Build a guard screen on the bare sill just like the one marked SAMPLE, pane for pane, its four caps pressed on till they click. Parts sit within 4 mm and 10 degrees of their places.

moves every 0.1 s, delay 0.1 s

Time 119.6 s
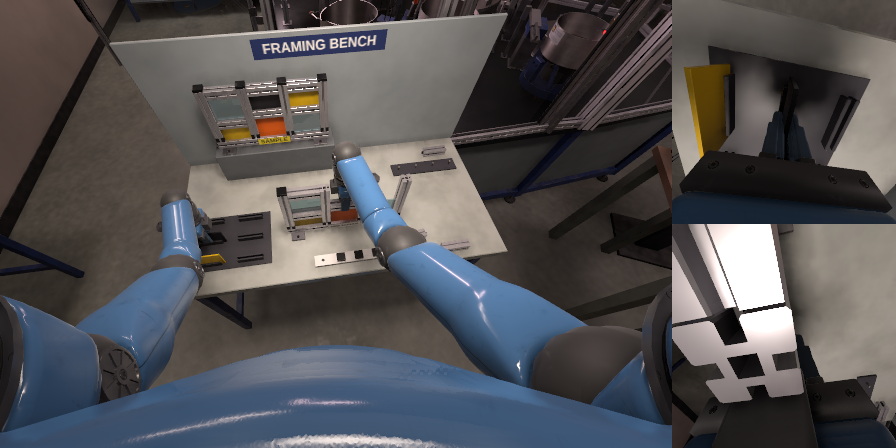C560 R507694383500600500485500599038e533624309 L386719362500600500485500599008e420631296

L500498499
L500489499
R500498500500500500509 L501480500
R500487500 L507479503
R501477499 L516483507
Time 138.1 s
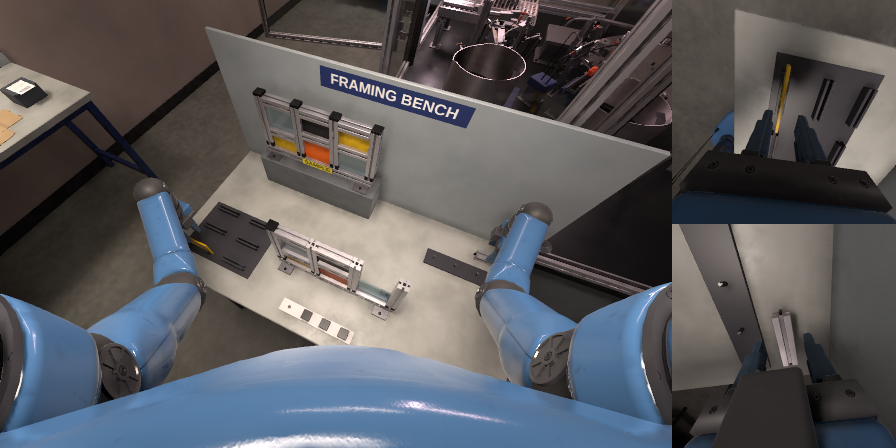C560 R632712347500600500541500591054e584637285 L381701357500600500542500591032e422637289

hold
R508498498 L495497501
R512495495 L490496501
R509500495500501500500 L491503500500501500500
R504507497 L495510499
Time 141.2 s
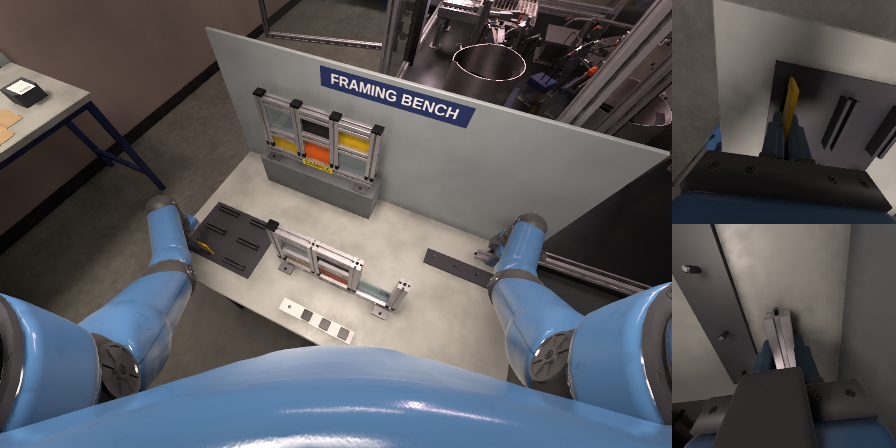C560 R635722346500600500541500591029e587634288 L378719357500600500542500591008e417632293

R482485506500497500500 L500481499
R470485511500495499500 L504481500500498501500
R460483514500494499500 L510484499500494501500
R456482516500494500500 L519484499500490501500
R455482516500494500500 L527484499500486501500
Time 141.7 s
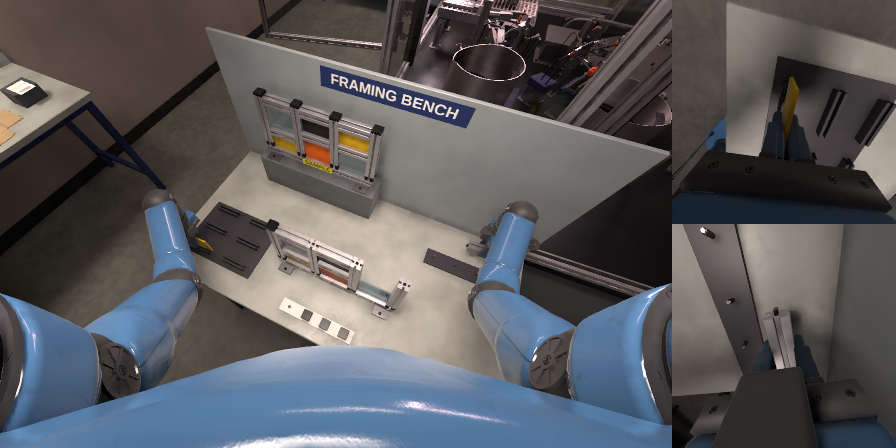C560 R620712351501600500533499594029e576640284 L381710357499600500536500593008e422637288

R454482516499493499500 L534485501500484502500
R455482515499493499500 L537485503500484502500
R455482515500493500500 L537486504500484501500
R455481515500493500500 L535487505500486501500
R454481516500493500500 L527491504500490501500
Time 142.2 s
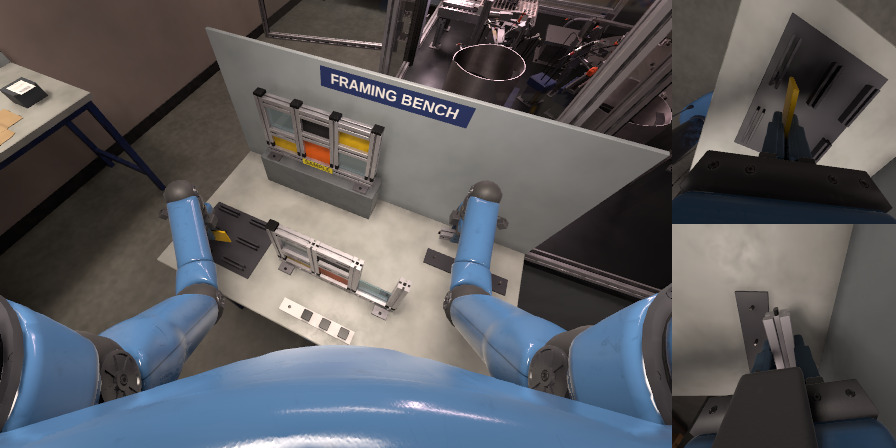C560 R594702360503600500521500598029e566642285 L400702358495600500507500600008e432642283

R455481516500492500500 L517495502500493500500
R455481516500492499500 L508498500
R455481517500492499500
R457482517500493500500
R461484514499493500500
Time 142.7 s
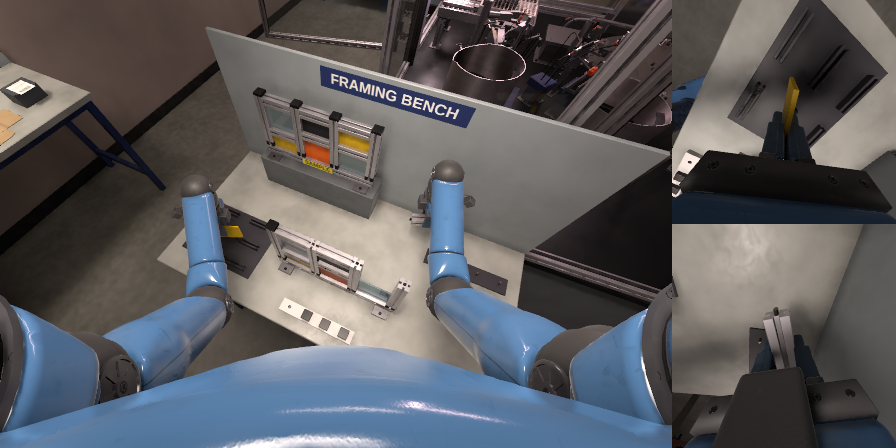C560 R569692369505600500506499600029e558640291 L407700359495600500498500600008e434642283

R472488510499495500500 L500499500
R482492507500497500500
R492496504
hold
R500499499
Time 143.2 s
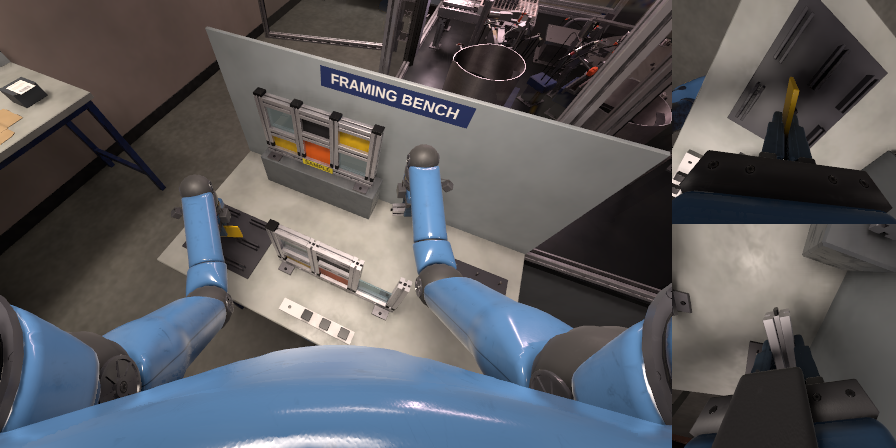C560 R558687373505600500499500600029e554638294 L407700359495600500499500600008e434642283

R500499499
B499501500
B495503495
B487506487
B477510477
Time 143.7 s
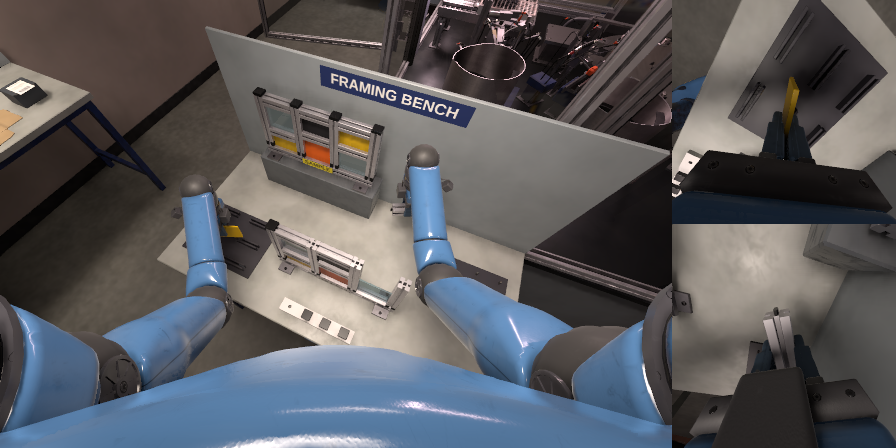C560 R558687373505600499499501600029e554638292 L407700358495600499499501600008e434642281

B468515469
B461519461
B455522455
B451524451
B448526448
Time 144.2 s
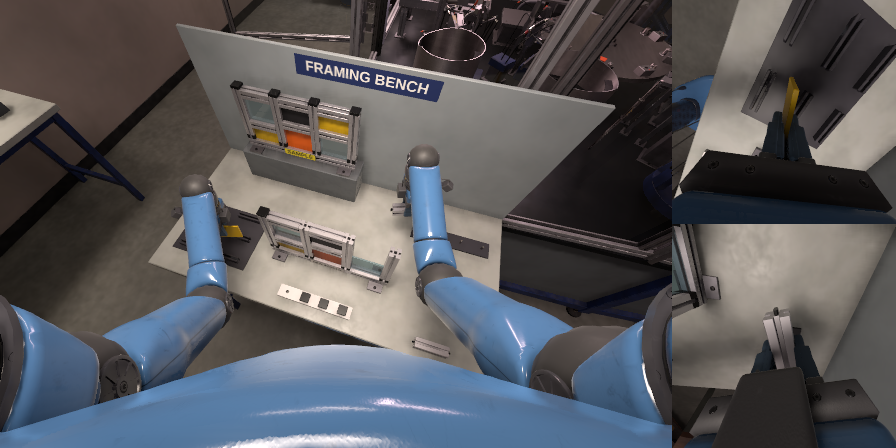C560 R558687373505600500499500600029e554638290 L407700359495600500499500600008e434642282

B448527446
B448527446
B450525449
B454523454
B460520459
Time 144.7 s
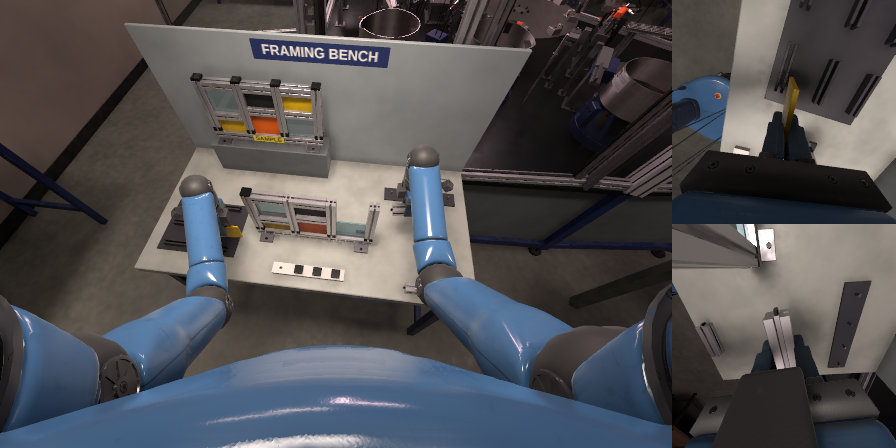C560 R558687374505600500499500600029e554638291 L407700359495600500499500600008e434642282

B467516467
B475512475
B484508483
hold
hold
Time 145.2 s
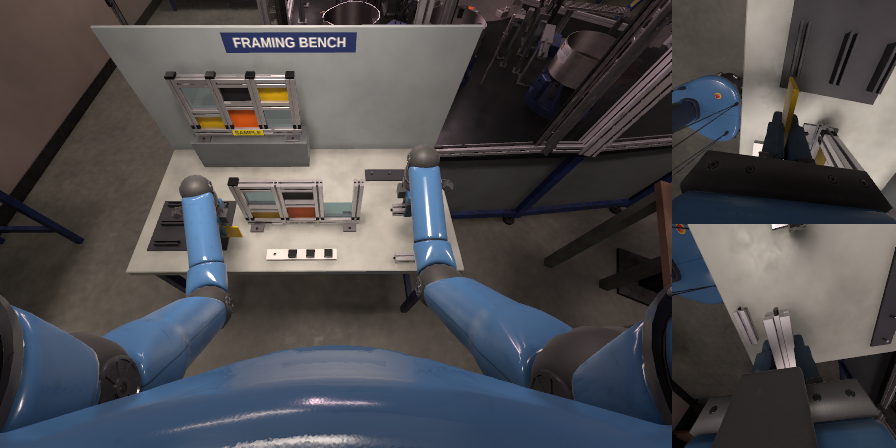C560 R558687374505600500499500600029e555638295 L407699360495600500499500600008e435642284

hold
hold
hold
hold
hold
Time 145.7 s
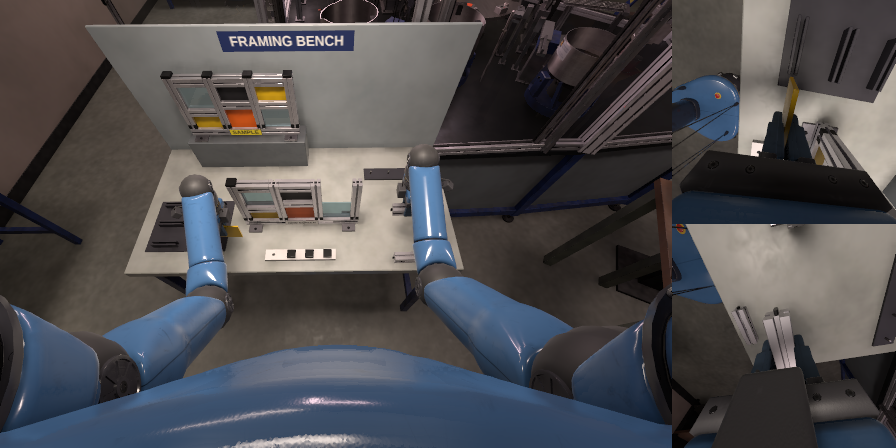C560 R558687373505600500499500600029e554638294 L407700359495600499499500600008e434642283

hold
hold
hold
R492489505
R483476509501500500500
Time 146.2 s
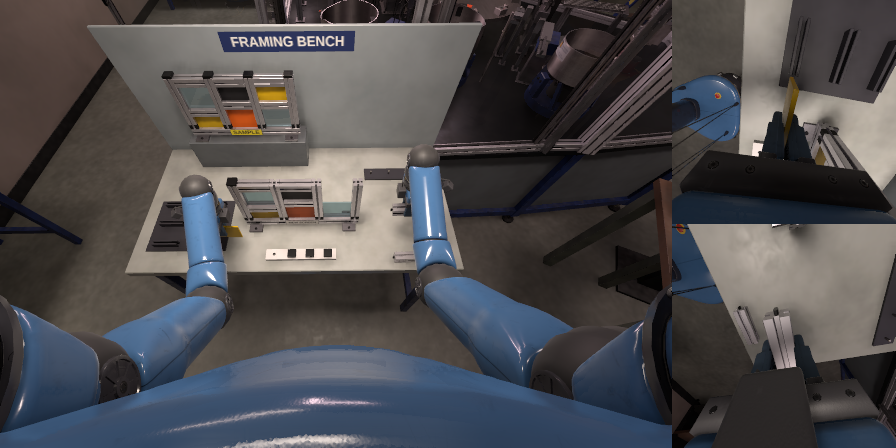C560 R557687373505600500499500600029e554637295 L407700359495600500499500600008e434642283

R477466513
R474460516501500500500
R473458520
R472461520
R467469516
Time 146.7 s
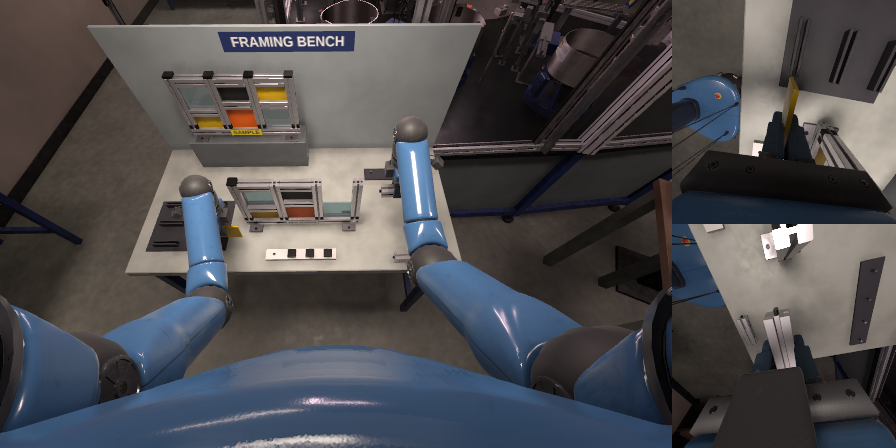C560 R544667383506600501499499600029e548629307 L407700359495600500499500600008e435642283

R460477512
R454485507
R449492502
R447496500
R448498499
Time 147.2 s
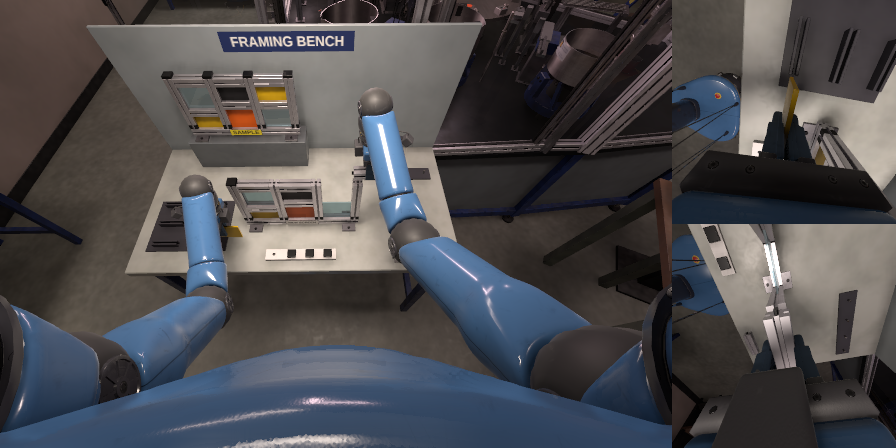C560 R519658387506600501499499600029e535620313 L407700359495600500499500600008e434642283

R456500498499500501500
R467503498
R482508499
R494512499500500500500
R500509499
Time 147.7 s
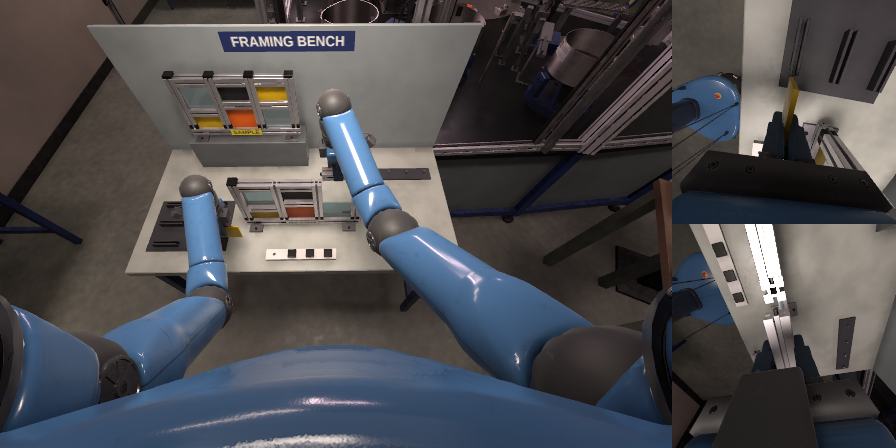C560 R501660386505600500499500600029e528616313 L407700359495600500499500600008e435642283

R501503500
hold
hold
R499503499500499500500
R498506499
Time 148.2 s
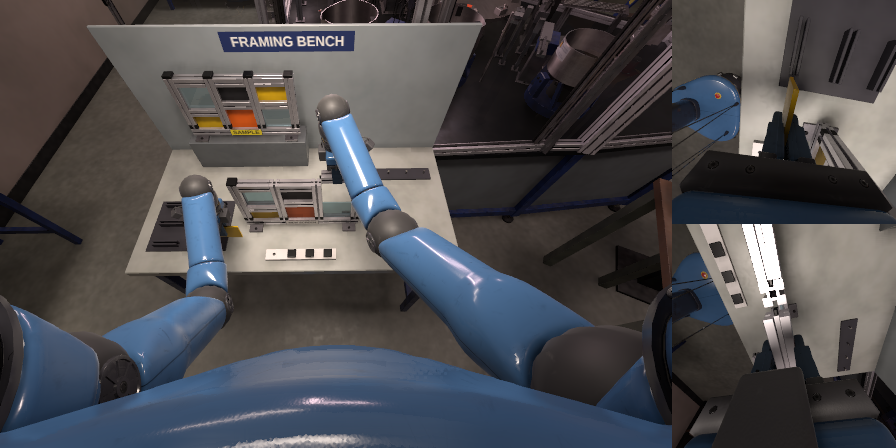C560 R501663387505600500499500600029e528617313 L407700359495600500499500600008e434642283

R498506499500499500500
R499504500
R499502499
R499501499500500501500
R499502499500500502500
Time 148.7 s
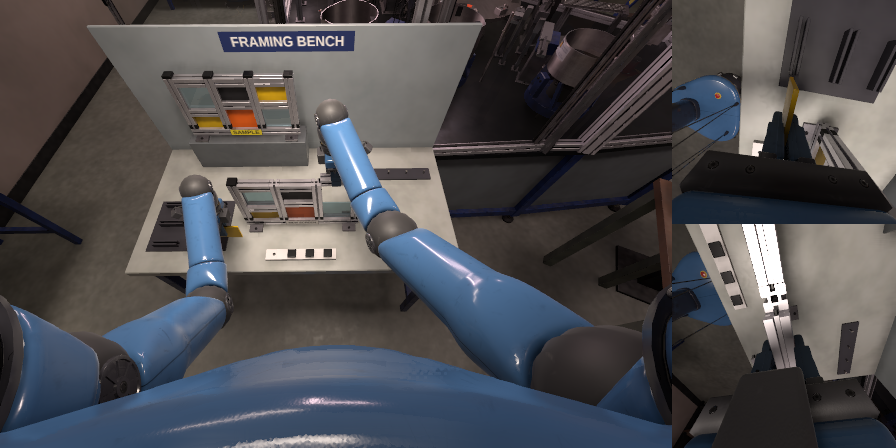C560 R500665386505600500498500600029e527617313 L407700359495600500499500600008e434642283

R500504500500500502500
R501506500500500503500
R501507499500500504500
R501505499
R501501500500500501500
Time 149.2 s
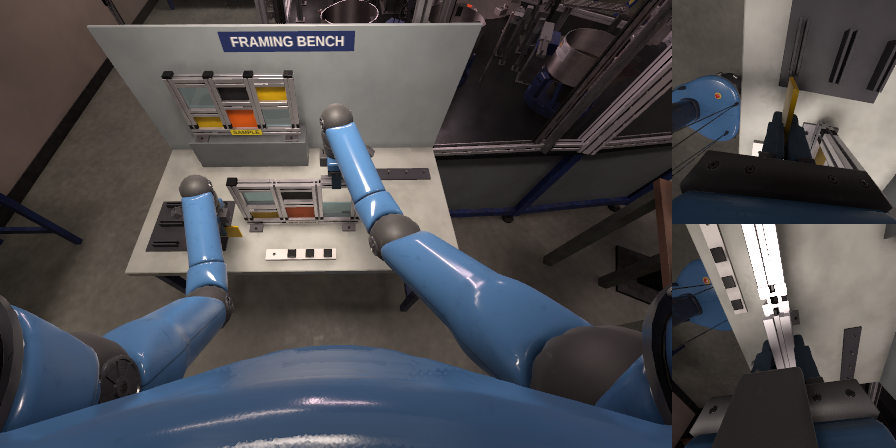C560 R500669386500600500498500600029e529619312 L407700359495600500499500600008e434642283

hold
hold
R500510500
R500521500
R500528499
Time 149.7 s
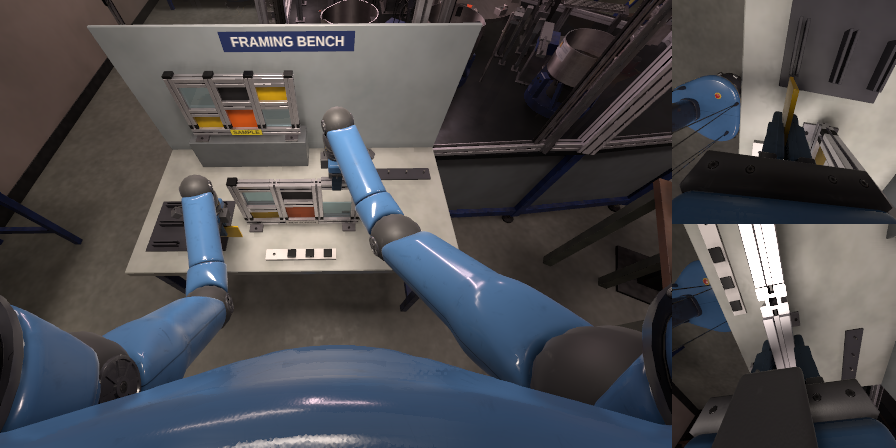C560 R500673386499600499498500600029e529619312 L407700359495600500499500600008e434642283

R500530500
R500531500
R500530500
R500525499
R500518499
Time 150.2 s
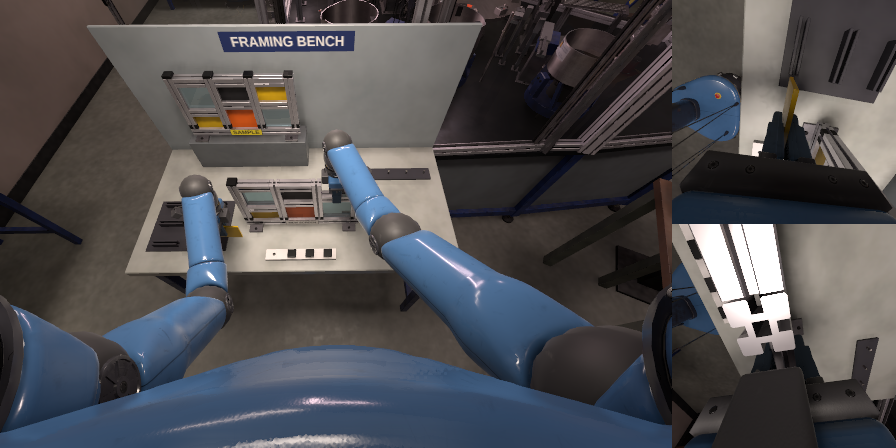C560 R500690386499600500498500600029e529618313 L407700359495600500499500600008e434642283

R500512499
R500508500500500500516
hold
R500499500 L502498500
L512493505
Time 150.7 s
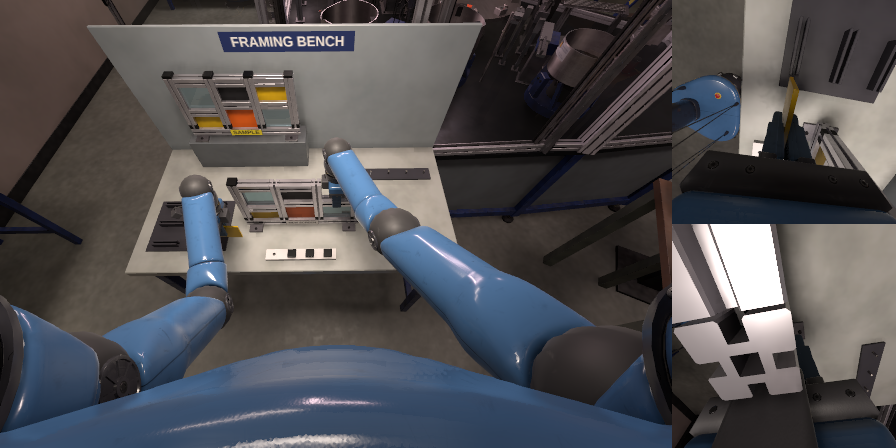C560 R500694386500600500498500600038e529616314 L407699359495600500499500600008e435642283

L524487509501500500500
L535479511502500500500
R501498499500500500509 L542474510503500500500
R501487499 L545471508504500499500
R500476498 L545471505505500499500
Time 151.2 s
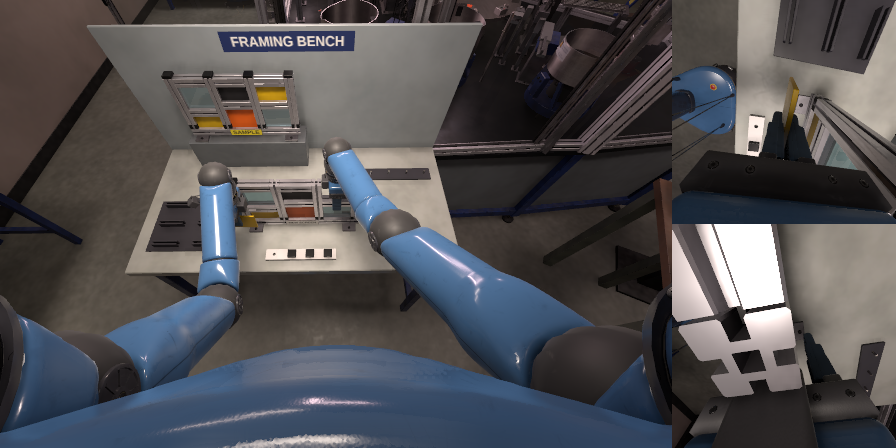C560 R500691386500600500498500600054e529617313 L426688364495600504499495600008e441643283

R501476491 L545470503505500499500
R504482480 L545470503505500499500
R510491466 L545471504505500499500
R516499455 L546473505505500499500
R525508454 L547474507504500499500
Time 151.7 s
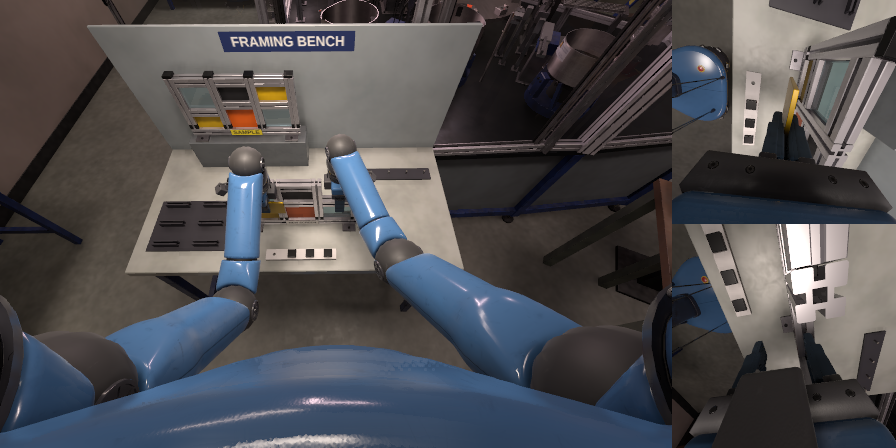C560 R505684373499600500498500600054e534632298 L452672367496599515498485599008e449643284

R533514460 L547475510503500500500
R541518469 L547477512
R545520478 L547479515
R547521486 L547482518498500499500
R549521491 L546484519496500500500
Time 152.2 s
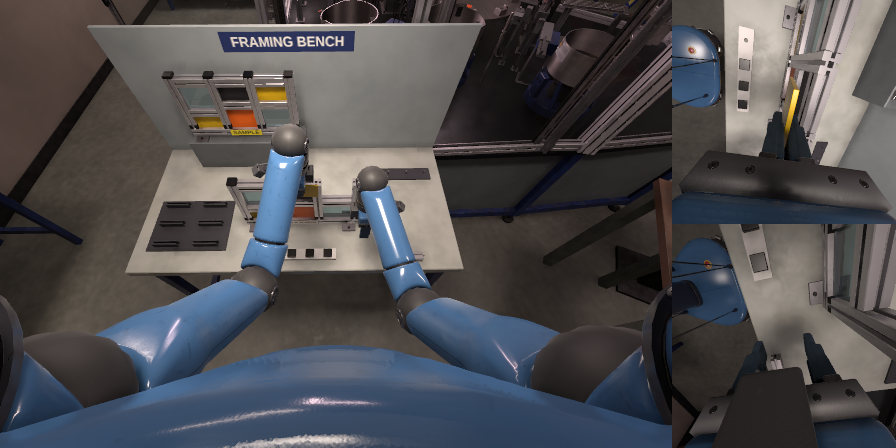C560 R527693358499600500498500600054e546644281 L478660375495599516498484599008e461635295

R550521493500499499500 L545486521494500500500
R549521493 L544488522492500500500
R548522490 L537491520492500500500
R546523488 L527496516493500500500
R540522485 L514505510495500500500
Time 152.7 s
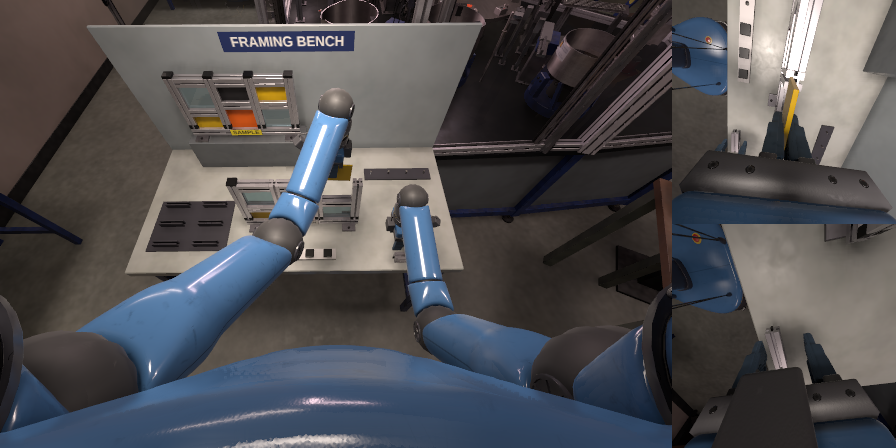C560 R554706353499600500497500600054e554647273 L499655385494600501498498600008e473616312

R532519484 L505511504
R519516489 L500509500
R507513494
R502507498
hold
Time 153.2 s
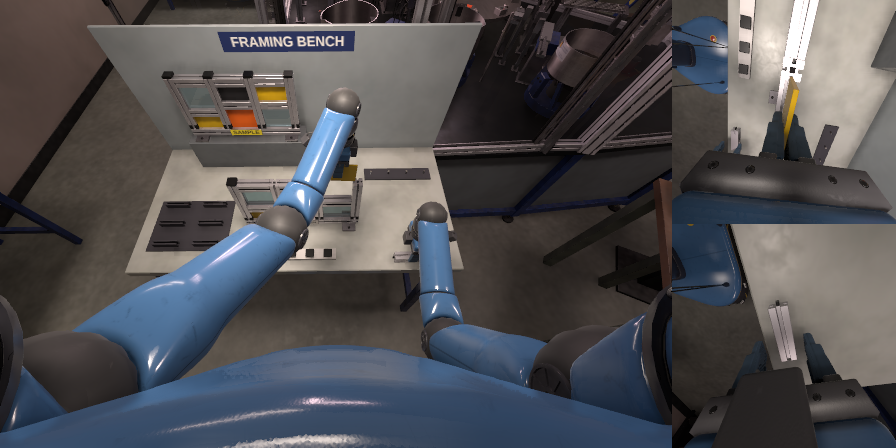C560 R564714348500600500497500600054e556648269 L501658387494600500498500600008e474614314

hold
L500500500
hold
hold
hold
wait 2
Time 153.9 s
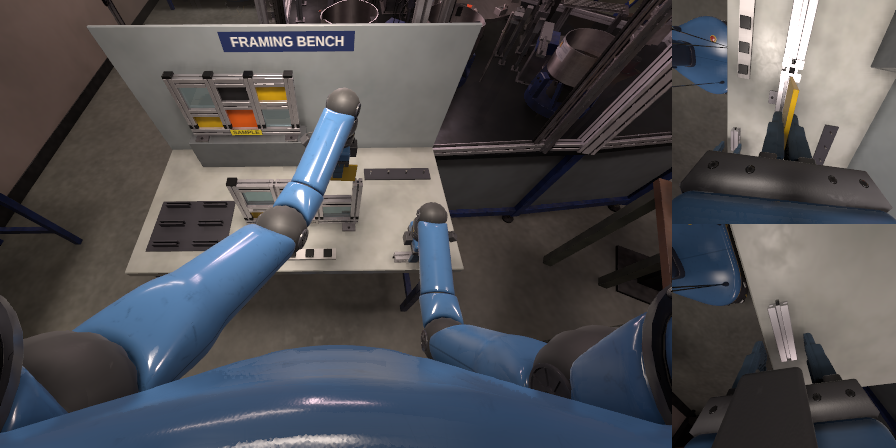C560 R564714348500600500497500600054e556648269 L501658387494600500498500600008e474614314

L500502500499500499500
L500504500
L500504500
L500504499
L501503499
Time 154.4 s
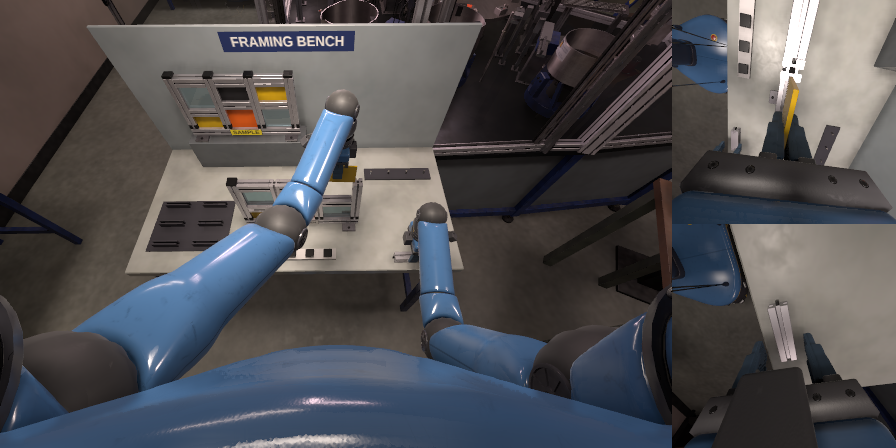C560 R564714348500600500497500600054e556648269 L501660386495600499498501600008e474614314

L502502500
L501502500500500499500
L500504499500500498500
L499506499500500496500
L498507500500500496500
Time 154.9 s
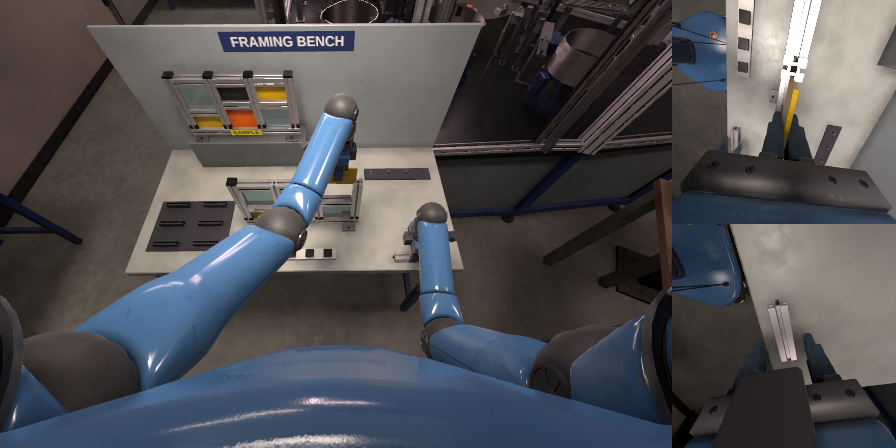C560 R564714348500600500497500600054e556648269 L501662386499600499498501600008e473615313

L498505500
L499501500500500499500
hold
hold
hold
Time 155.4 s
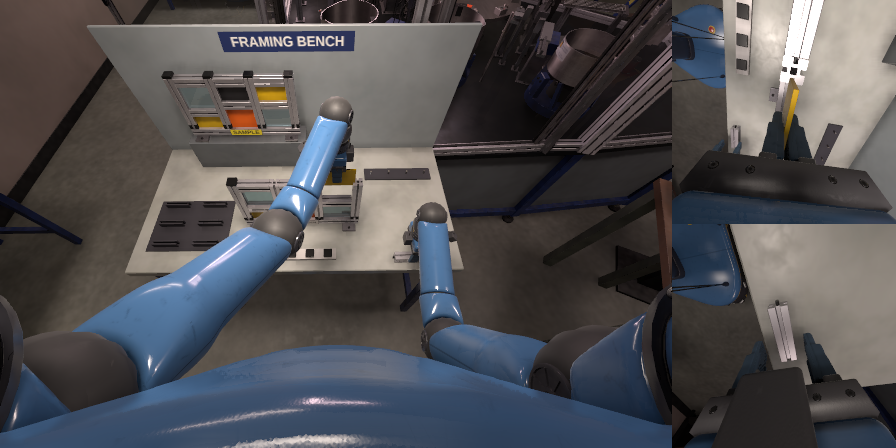C560 R564714348500600500497500600054e556648269 L501664387501600499498501600008e472616313

hold
R500511500500499500500 L500511499
R500522499 L500523499
R500523499 L500530499
R500519500500500500464 L500532500
R500512500 L500528500
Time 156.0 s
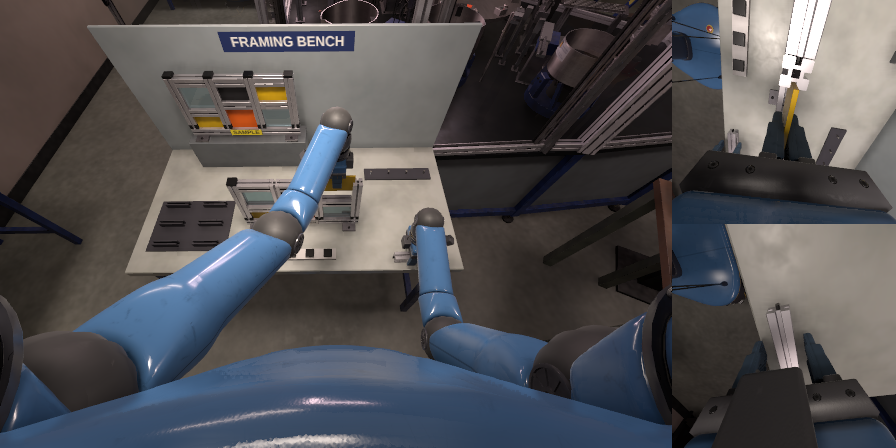C560 R564722348500600500496500600054e556648270 L501674386501600499498501600008e472617312

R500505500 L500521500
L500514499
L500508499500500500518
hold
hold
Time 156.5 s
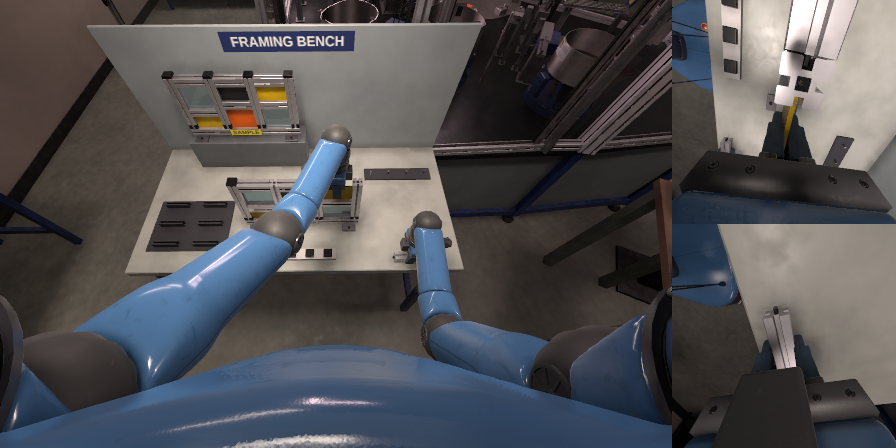C560 R564725348500600500496500600030e556648271 L501684386501600499498501600008e472616313

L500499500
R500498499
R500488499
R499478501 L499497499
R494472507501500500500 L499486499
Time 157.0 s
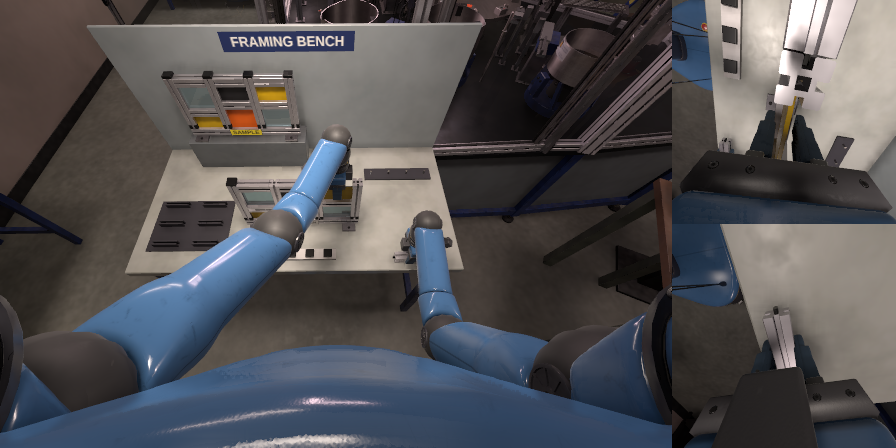C560 R564721348500600500496500600029e556648269 L501683386501600499498501600026e472616313

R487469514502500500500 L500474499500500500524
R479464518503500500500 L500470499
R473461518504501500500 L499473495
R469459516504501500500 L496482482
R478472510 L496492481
